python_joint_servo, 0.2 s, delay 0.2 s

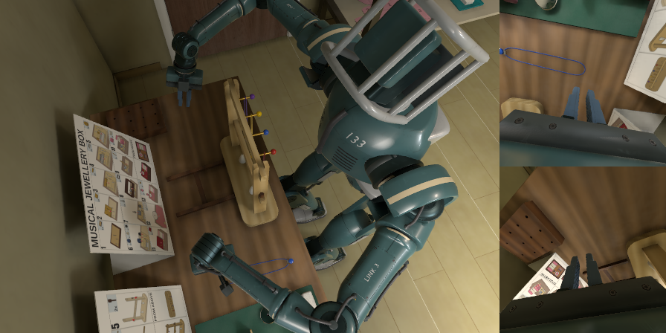R joints 89 79 -96 104 93 -66 -48, 459 -380 146, 24 19 -95, -93 32 -17, 14. L joints 88 36 -99 90 88 -80 -40, 502 164 109, 0 0 -100, 100 -7 0, 14. Torso joints 365. Base. Camera 455 363 1097, -12 -42 -90, -95 31 -2
right.servo_j([1.560, 1.370, -1.673, 1.807, 1.621, -1.160, -0.846])
right.gripper.move(0.014)
left.servo_j([1.536, 0.624, -1.719, 1.571, 1.541, -1.397, -0.690])
left.gripper.move(0.014)
torso.move(0.365)
base.move(0.000, 0.000, 0.000)

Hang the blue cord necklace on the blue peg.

left.servo_j([1.488, 0.622, -1.736, 1.545, 1.500, -1.358, -0.702])
